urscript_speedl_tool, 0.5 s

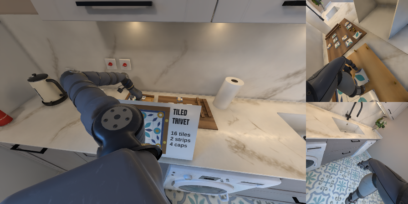R 521 323 -330, 0 100 0, 91 0 41, 96, tips 15 -12 123, 21 106 124, 4 106 125, -13 107 122, -28 104 102. L -133 562 585, -17 99 3, -96 -17 20, 34, tips 16 -13 124, 15 -80 126, 7 -45 63, -10 -42 57, -22 -41 51. Base. Head 66 43. Camera 601, 0 68 73, 100 0 0

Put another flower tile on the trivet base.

speedl(in_tool([0.000, 0.000, 0.000, 0.00, 0.00, 0.00]), a=5) # right
rq_move(0) # right
set_thumb([0.000, 0.000, 0.000]) # right
set_index([0.000, 0.000, 0.000]) # right
set_middle([0.000, 0.000, 0.000]) # right
set_ring([0.000, 0.000, 0.000]) # right
set_little([0.000, 0.000, 0.000]) # right
speedl(in_tool([-0.001, 0.051, 0.009, -0.02, 0.01, 0.00]), a=5) # left
rq_move(160) # left
set_thumb([-0.002, 0.000, 0.000]) # left
set_index([0.000, 0.000, 0.000]) # left
set_middle([0.000, 0.002, 0.017]) # left
set_ring([0.000, 0.003, 0.014]) # left
set_little([0.000, 0.003, 0.012]) # left
set_base([0.000, 0.000, 0.000])
set_head([0.00, 0.00])
